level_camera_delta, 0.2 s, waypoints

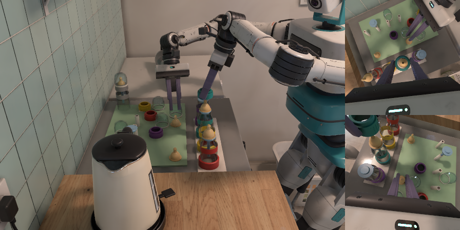R -13 593 1177, 5 86 -50, -100 0 -9, 20. L 95 493 1090, -33 94 10, 28 0 96, 53. Base. Camera 679, -2 47 88, 100 4 0

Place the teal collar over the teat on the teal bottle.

R500499500500500500500 L500500500500500500490
